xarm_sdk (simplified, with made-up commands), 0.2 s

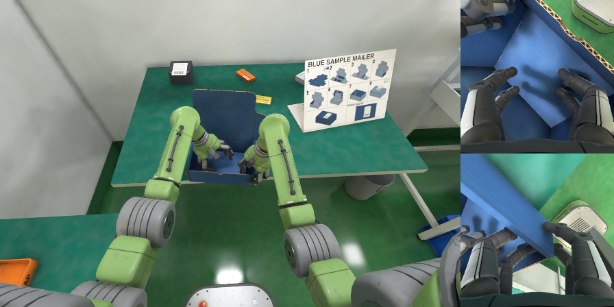R 509 -98 47, 1 20 -98, -77 -63 -14, 27, tips 18 -27 145, 18 16 143, -18 16 144, -18 -5 138. L 583 11 39, 3 -38 -93, -51 79 -34, 65, tips 18 41 147, 18 -41 147, -18 -40 147, -18 40 147. Base. Camera 107 -4 722, 60 -3 -80, -5 -100 0
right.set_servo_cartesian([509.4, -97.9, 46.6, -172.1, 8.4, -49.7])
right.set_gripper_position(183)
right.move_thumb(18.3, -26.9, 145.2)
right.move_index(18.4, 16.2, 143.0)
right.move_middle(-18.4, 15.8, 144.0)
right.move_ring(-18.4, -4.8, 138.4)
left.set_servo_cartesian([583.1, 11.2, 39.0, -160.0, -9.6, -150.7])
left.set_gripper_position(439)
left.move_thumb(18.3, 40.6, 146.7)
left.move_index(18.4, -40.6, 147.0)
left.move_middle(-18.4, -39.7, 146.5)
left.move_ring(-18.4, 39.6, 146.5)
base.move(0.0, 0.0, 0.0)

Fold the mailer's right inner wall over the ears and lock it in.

right.set_servo_cartesian([508.5, -97.8, 43.4, -172.2, 8.7, -50.1])
right.set_gripper_position(82)
right.move_thumb(18.5, -8.1, 139.1)
right.move_index(18.4, -1.9, 135.8)
right.move_middle(-18.4, -2.4, 134.6)
right.move_ring(-18.4, 3.2, 134.4)
left.set_servo_cartesian([591.7, 0.1, 38.1, -160.2, -3.4, -163.1])
left.set_gripper_position(432)
left.move_thumb(18.3, 39.6, 146.7)
left.move_index(18.4, -40.5, 147.1)
left.move_middle(-18.4, -39.5, 147.0)
left.move_ring(-18.4, 39.7, 146.4)
base.move(0.0, -0.1, 0.0)
